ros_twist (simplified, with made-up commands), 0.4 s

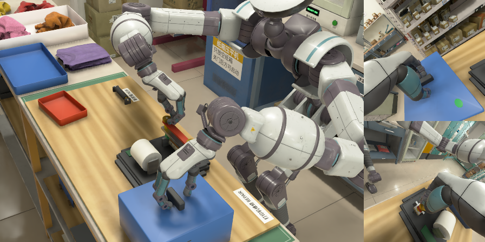R 664 76 986, 0 1 -100, -48 88 1, 0, tips 36 65 144, 26 68 152, 6 67 151. L 845 405 1000, 1 0 -100, -100 2 -1, 44, tips 21 -26 153, 29 -90 154, 6 -90 154. Base. Camera 1304 1099 1815, -46 -68 -57, -84 54 3

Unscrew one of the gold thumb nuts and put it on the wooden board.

right_twist: {linear: {x: 0.000, y: -0.002, z: 0.000}, angular: {x: 0.00, y: 0.00, z: 1.85}}
right_gripper: {position: 0.000}
right_thumb: {thumb_x: 0.001, thumb_y: 0.003, thumb_z: 0.003}
right_index: {index_x: -0.001, index_y: -0.007, index_z: -0.001}
right_middle: {middle_x: -0.001, middle_y: -0.006, middle_z: 0.002}
left_twist: {linear: {x: 0.000, y: 0.000, z: 0.000}, angular: {x: 0.00, y: 0.00, z: 0.00}}
left_gripper: {position: 0.044}
left_thumb: {thumb_x: 0.000, thumb_y: 0.000, thumb_z: 0.000}
left_index: {index_x: 0.000, index_y: 0.000, index_z: 0.000}
left_middle: {middle_x: 0.000, middle_y: 0.000, middle_z: 0.000}
cmd_vel: {linear: {x: 0.001, y: 0.000}, angular: {z: -0.001}}
